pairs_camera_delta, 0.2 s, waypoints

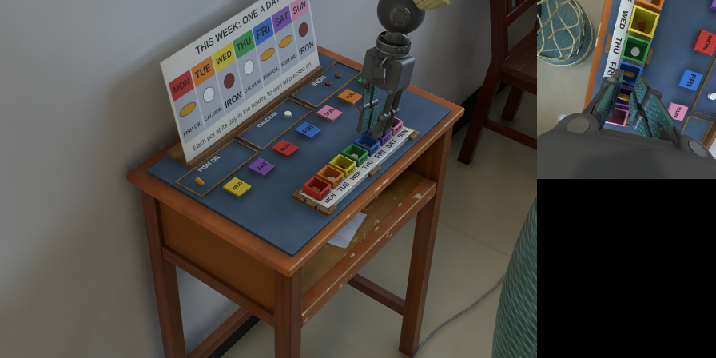R 205 -105 1724, -15 86 49, -77 -41 49, 21. Camera 1929, -1 -75 -66

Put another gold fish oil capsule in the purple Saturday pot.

position x=+0 y=+0 z=+0 grip=+10
